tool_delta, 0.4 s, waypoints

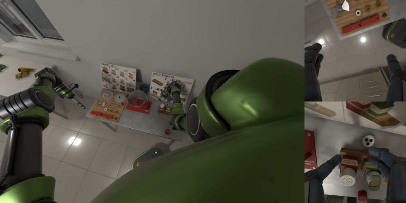R 126 900 537, 1 100 -2, 100 -1 4, 53, tips 0 -36 145, 12 35 146, -12 35 147. L -562 662 389, -2 100 3, 77 3 -63, 126, tips 0 75 145, 12 -74 147, -12 -74 147. Base. Camera 1802, 0 86 51, 100 0 0

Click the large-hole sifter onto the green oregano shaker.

R504540559502501541501t500500500i500500500m500501500 L499501499 B499500500
